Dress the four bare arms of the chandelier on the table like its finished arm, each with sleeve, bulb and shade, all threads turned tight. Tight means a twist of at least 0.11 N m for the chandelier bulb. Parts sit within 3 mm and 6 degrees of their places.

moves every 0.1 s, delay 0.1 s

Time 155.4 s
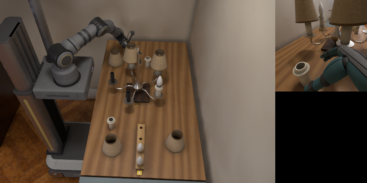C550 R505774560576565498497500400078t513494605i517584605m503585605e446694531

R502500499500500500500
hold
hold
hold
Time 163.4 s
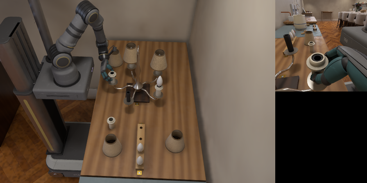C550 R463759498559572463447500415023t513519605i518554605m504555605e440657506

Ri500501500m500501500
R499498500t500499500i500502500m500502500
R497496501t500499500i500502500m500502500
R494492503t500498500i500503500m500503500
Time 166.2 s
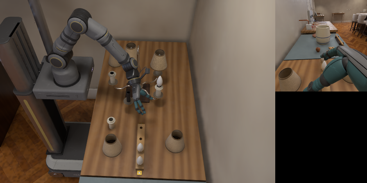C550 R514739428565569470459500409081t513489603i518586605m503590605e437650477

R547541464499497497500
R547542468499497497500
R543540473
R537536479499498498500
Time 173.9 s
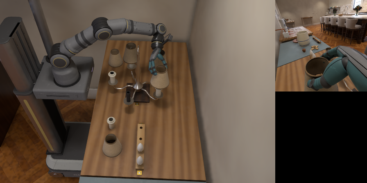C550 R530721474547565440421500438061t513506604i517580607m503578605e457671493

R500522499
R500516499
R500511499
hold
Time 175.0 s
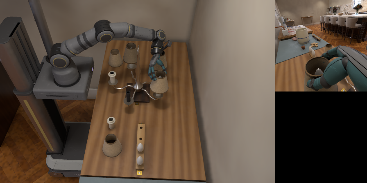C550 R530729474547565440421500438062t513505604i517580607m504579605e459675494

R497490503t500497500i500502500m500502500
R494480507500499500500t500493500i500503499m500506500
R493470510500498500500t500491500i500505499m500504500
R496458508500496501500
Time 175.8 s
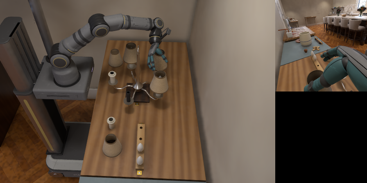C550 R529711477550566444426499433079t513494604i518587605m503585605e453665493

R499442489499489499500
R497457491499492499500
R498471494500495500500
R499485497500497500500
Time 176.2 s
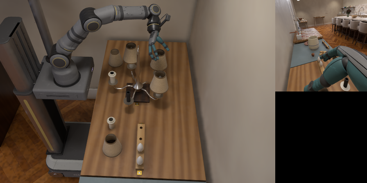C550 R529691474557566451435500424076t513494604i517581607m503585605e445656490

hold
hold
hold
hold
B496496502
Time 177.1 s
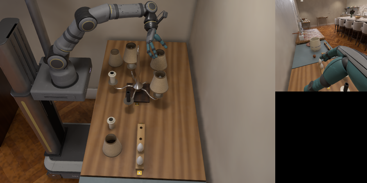C550 R525687472559566453438499422076t513494604i517581607m503585605e439655487

B458460518
B454455520
B452453521
B451452521
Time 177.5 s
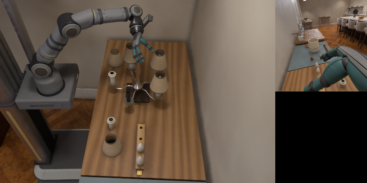C550 R508687463561566456442500419076t513494604i517581607m503585605e422655474

B451453521
B453455520
B457459518
B463464516
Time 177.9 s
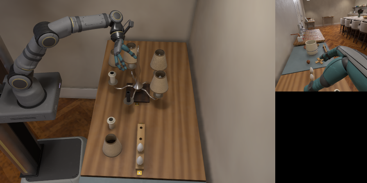C550 R488687451564566460447500415076t513494604i517581607m503585605e402655457

B470471513
B478478510
B486486506
hold
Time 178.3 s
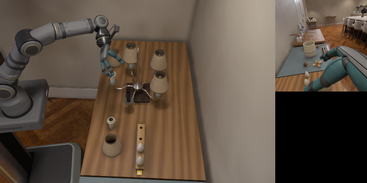C550 R476687442565566463450500413076t513494604i517581607m503585605e389655445

hold
hold
hold
hold
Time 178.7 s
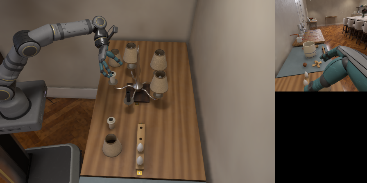C550 R475687442565566463451500413076t513494604i517581607m503585605e388655444

R500500499
R500505499e500505500
R500512499e500513500
R500522499e500521500
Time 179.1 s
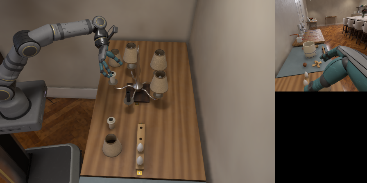C550 R475687442565566463451500413076t513494604i517581607m503585605e388655444

R500529499e500526500
R500532499e501528500
R500531499e500528500
R500529499e500528500
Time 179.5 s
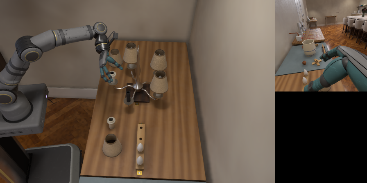C550 R475696442566566463451500413076t513494604i517581607m503585605e388663443

R500528499e500528500
R500527500e500528500
R500525500e500528500
R501520499e500526500
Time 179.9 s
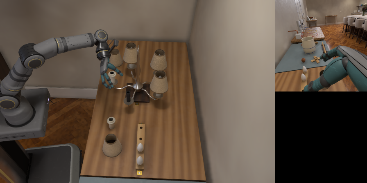C550 R475706442565566463451500413076t513494604i517581607m503585605e388672443

Re500517500
hold
hold
hold
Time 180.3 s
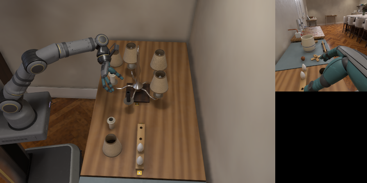C550 R475711442565566463451500413076t513494604i517581607m503585605e388679443

hold
R498504499500499500500t500506500i500501499m500495500
R496510499500497500500i500495499m500490500
R491522498500495500500m500495500
R487533497500493500500t499505500m500495500
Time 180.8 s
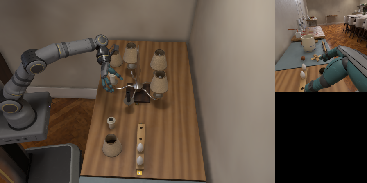C550 R474712442566566463452500412069t513498605i517580607m503580605e388678443

R482547495500491500500i500506499m500499500
R479556493501489500500t500509500i500502500m500496499
R475562491501487500500t500501500m500500499
R473563490501486500500t500503500i500496500m500499500
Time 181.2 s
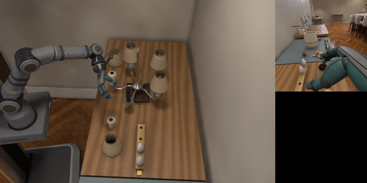C550 R470726441570565470460500408062t513504605i517580606m504576605e382674440

R472563489500485500500t500498500i500501500
R473563488500486501500i500498500
R474564488500486501500t500501500i500502499
R475563489501486502500t500505500i500498500m500498500
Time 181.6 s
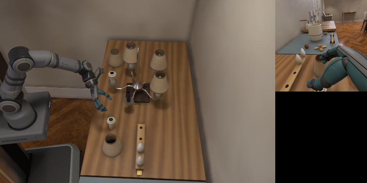C550 R461747438574565482477500403059t513505605i517578606m504575605e379671439

R479558491501487502500t500509500i500497500m500497500
R483550492501489501500t500498500i500497500m500499500
R490537494501492501500m500501500
R496525496500494501500
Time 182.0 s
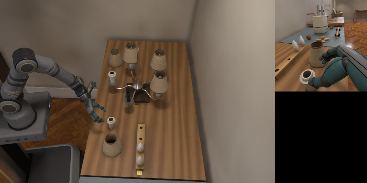C550 R453767435575566494492500400051t513510605i517575606m504573605e383674439

R500513498
R501506499
hold
R500500499
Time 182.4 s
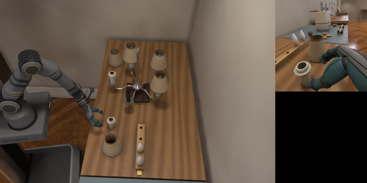C550 R452774434575566498497500400058t513504605i517574605m504574605e386676440

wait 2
R508507499t500505500i501496500m500495500
R517514499
R524521498i500496500m500495500
R527523498t500504500i500495500m500495500
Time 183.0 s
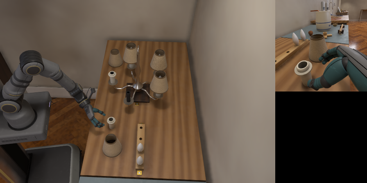C550 R454776434575566498497500400052t513507605i518572605m504571605e388678440

R523520498t500504500i500495500m500495500
R518516499t500504500i500495500m500495500
R511509499t500504500i500495500m500495500
Rt500504500i500495500m500495500
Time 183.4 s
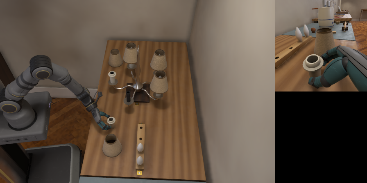C550 R462783434575566497497500400042t513511605i518567605m504566605e396685441

Rt500504500i500495500m500495500
Rt500504500i500494500m500495500
Rt500504500i500494500m500495500
Rt500505500i500494500m500495500
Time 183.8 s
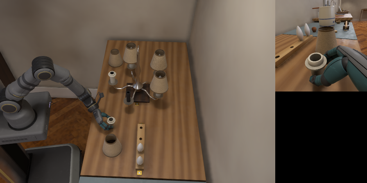C550 R464784434575566497497500400033t513515605i518561605m504561605e397686441

Rt500505500i500494500m500495500
Rt499500500i500496500m500497500
Rt500506499i500496499m500498499
Rt501513496i499493497m500497498
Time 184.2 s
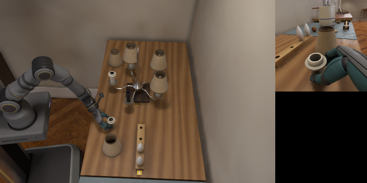C550 R464784434575566498497500400026t513517605i518555606m504556606e397686441

Rt502519495i499491497m500496498
R500499500
R500494500t501517496i500489497m500494498
R500488500t501516496
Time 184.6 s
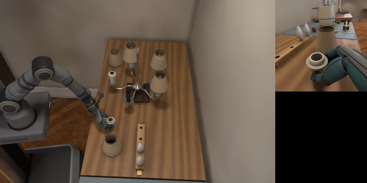C550 R464784434575566498497500400024t513520604i517555605m504556605e397686441

R502475502500499500500
R505463504500498500500
R508449508500496500500
R511440510501495500500
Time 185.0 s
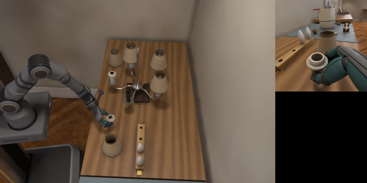C550 R464777434575566498498500400023t513520604i518555605m503556605e393682440

R512434512500492500500
R514433512500490499500
R518436517500487499500
R523441523500485500500
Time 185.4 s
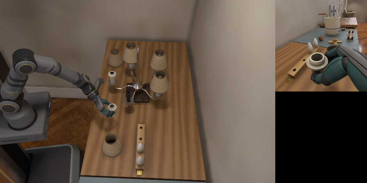C550 R468756438575566504506500400023t513520604i518555605m503556605e380672437

R530452532500485500500
R535463539500486500500
R536478542500489500500
R533490539500491500500
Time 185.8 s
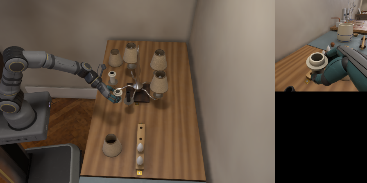C550 R475740446573566515520500402023t513520604i518555605m503556605e375669436

R525498529500494500500
R517502520501495499500
hold
hold
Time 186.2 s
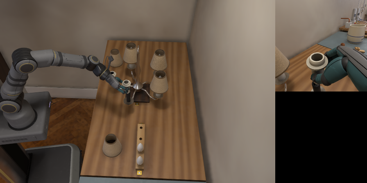C550 R486736459571567522530500405023t513520604i518555605m503556605e382673439

hold
hold
R501502501498500503500
R502505502497500505500
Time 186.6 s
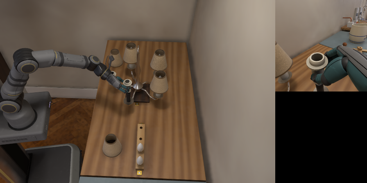C550 R487737461571566524532501405023t513520604i518555605m503556605e382674439

R502508502497500505500
R501510501
R500511500
R499513499
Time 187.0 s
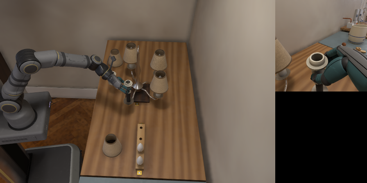C550 R487740461568570522532499405023t513520604i518555605m503556605e384675439

R500518499
R500522499
R500527499
R500530499
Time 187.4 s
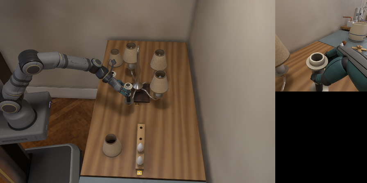C550 R487746461568570522532499405023t513520604i518555605m503556605e386677440

R500530499
R500528500
R500522500
R500515500
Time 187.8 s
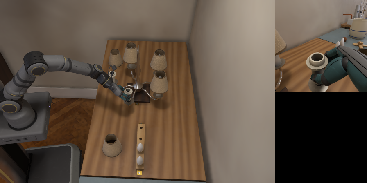C550 R487756461568570522532499405023t513520604i518555605m503556605e390680442

R500509499
hold
hold
hold
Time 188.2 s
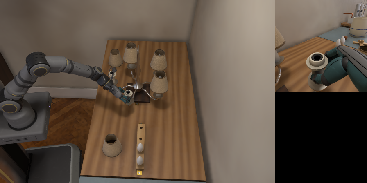C550 R487759461568570522532499405024t513519604i518555605m503556605e392682442

R500499499t500508498i499494498m500497499
Rt499500500i499500500m500499500
R499499499t500499500i500501500m500501500
R498498499t500499500i500502500m500502500
R496496499t500499500i501502500m500503500
R493492497t500498500i500502500m500503500
R485484494500500501500t500492500i500511500m500509500
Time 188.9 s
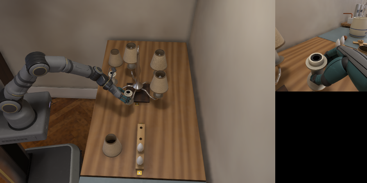C550 R486758461568570522532499405029t513517604i518558606m503559605e391681442

R478476490500499502500t500487500i500517499m500514500
R475469482498496506500t500489500i500514500
R477468474496493510500m500508500
R486471463494490515500t500498500i500502500
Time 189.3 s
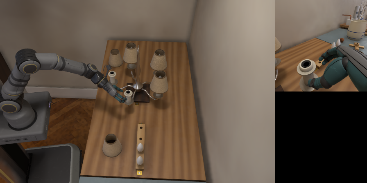C550 R479750457565573523534499406054t513506604i518573605m503572605e384675439

R495476454493489517500
R507481448492488518500
R515486446491487518500
R522492444491486517500
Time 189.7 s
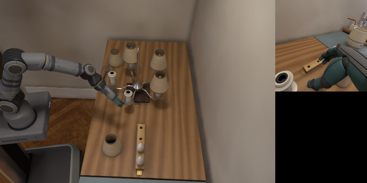C550 R477743442547585523545500411056t512505604i518574605m503573605e375669433

R526498443490485516500
R530505443490484515500
R533511444489483514500
R534518444489483513500
